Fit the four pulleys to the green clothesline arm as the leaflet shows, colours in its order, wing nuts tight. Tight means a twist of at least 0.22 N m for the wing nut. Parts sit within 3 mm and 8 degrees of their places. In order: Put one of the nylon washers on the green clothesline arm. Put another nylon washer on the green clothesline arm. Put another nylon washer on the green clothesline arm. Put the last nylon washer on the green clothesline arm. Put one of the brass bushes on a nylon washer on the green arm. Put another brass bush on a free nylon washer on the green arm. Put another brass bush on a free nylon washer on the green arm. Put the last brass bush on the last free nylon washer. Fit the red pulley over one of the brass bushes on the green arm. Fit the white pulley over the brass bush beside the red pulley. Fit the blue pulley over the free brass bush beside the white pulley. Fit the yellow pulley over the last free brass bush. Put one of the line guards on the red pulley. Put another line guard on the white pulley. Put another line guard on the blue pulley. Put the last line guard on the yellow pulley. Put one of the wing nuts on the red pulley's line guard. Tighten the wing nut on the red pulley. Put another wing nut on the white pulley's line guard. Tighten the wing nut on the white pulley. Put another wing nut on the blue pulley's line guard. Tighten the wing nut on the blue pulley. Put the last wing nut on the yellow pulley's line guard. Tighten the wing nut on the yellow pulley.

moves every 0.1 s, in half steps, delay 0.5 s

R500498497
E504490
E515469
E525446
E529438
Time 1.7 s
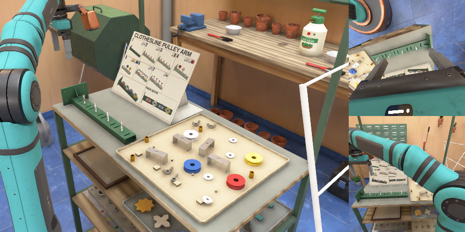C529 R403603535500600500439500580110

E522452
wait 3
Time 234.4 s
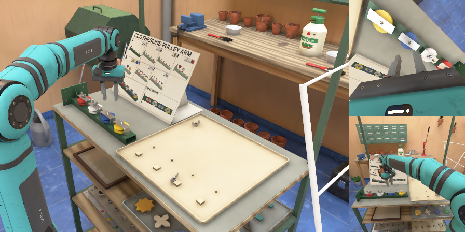C529 R448643522500600500400500502034

R611492428500528498500
R615496435499528498500
R619500447499528498500
R623510469499528498500
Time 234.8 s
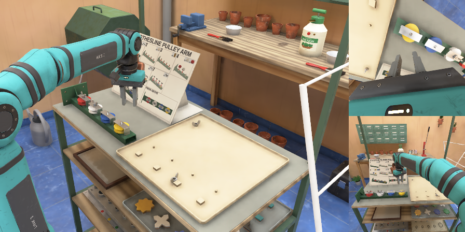C529 R468641509500600501402499520030

R624520495499530498500
R617532526499530498500
R606542554497528499500
R589548577499528498500
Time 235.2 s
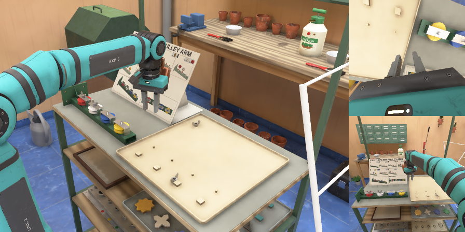C529 R491640496499600501408499539030

R576550589499528498500
R562548591500526497500
R552544587500524497500
R537532566502518499500
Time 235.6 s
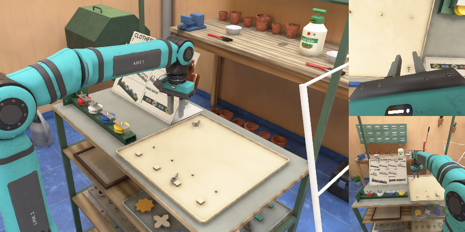C529 R513645499499600500417499556030

R523520544500512500500
R510508521
hold
hold
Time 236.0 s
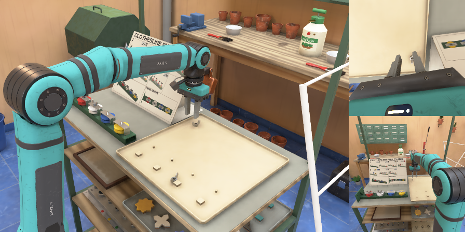C529 R524653513500600500426500567030

hold
R499510499
R499524499
R500540497
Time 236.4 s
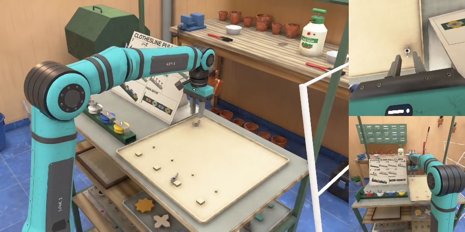C529 R529657521500600499431500573030

R500546497
R500540497
R499528499
R499514499
hold
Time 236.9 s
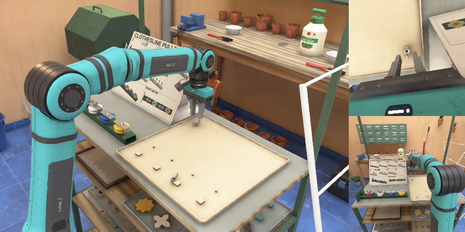C529 R529659521500600500431500573030

hold
R500498497501500499477
hold
hold
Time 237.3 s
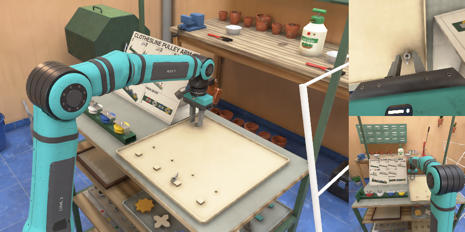C529 R529667521500600500431500573030

hold
hold
hold
R494480494
